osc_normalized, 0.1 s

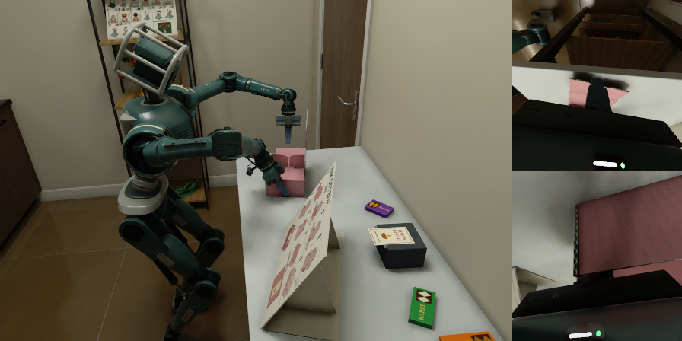R 500 -117 25, 51 -8 -85, 13 99 -2, 10. L 533 279 48, -4 -33 -94, 100 -10 -1, 0. Base. Camera 437 -1374 826, -3 87 -49, 100 1 -5

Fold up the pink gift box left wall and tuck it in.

[0.000, 0.000, 0.000, 0.000, 0.000, 0.000, 0.84, 0.002, 0.003, -0.001, 0.000, 0.000, 0.000, 1.00, 0.000, 0.000, 0.000]
